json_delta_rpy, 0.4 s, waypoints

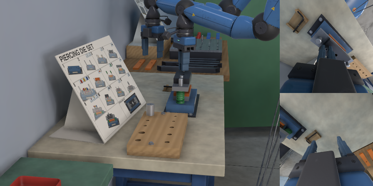R 600 -240 157, 0 0 -100, 78 -62 0, 70. L 476 -54 140, 0 0 -100, -43 90 0, 12. Base. Camera 579 1573 513, 4 -96 -28, -100 -4 -1

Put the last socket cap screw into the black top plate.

{"right": {"position": {"x": -0.1, "y": -0.6, "z": -0.1}}, "left": {"position": {"x": 0.2, "y": -1.8, "z": 0.3}, "rotation": {"roll": 0.0, "pitch": -0.2, "yaw": -45.1}, "grip": 0.00}, "base": {"forward": -0.5, "left": -0.2, "turn_left": 0.0}}
